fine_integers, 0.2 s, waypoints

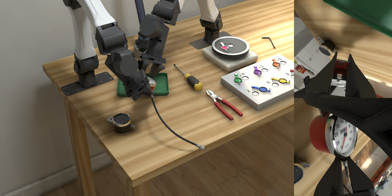R 373 -208 108, 35 49 -80, 25 77 58, 13. L 281 -178 92, 31 -52 -80, 45 82 -36, 23. Camera 1326 -774 924, -69 40 -60, 52 85 -3
37267,-20813,10771,5039,27062,8390,1295,28079,-17765,9174,5160,25792,-6525,2342

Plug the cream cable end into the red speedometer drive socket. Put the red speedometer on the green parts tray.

37363,-20755,10784,5091,26952,8385,331,28153,-17725,9172,5115,25833,-6476,1349
